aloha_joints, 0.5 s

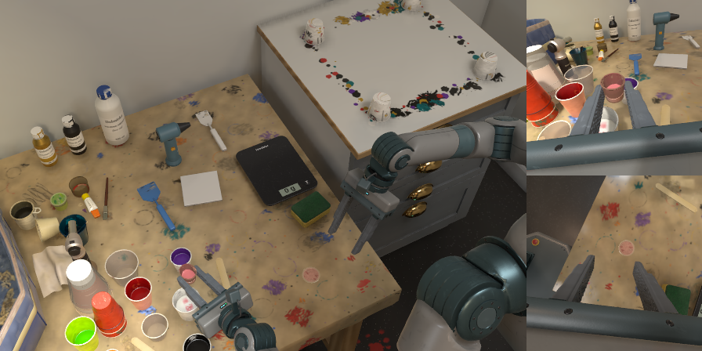R joints 57 4 -73 105 66 -83 166, 432 197 144, -12 43 -89, 96 26 0, 66. L joints -27 36 17 115 2 -24 -141, 526 567 107, 94 21 -28, 22 -98 0, 35. Torso joints 733. Camera -186 712 1391, 56 -27 -79, -45 -89 -1
[-0.469, 0.635, 0.295, 2.002, 0.043, -0.419, -2.464, 0.27, 0.988, 0.074, -1.282, 1.831, 1.150, -1.455, 2.893, 0.52, 0.733]

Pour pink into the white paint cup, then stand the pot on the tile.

[-0.127, 0.691, 0.028, 1.880, 0.078, -0.515, -2.497, 0.24, 0.988, 0.074, -1.282, 1.833, 1.150, -1.456, 2.895, 0.52, 0.733]
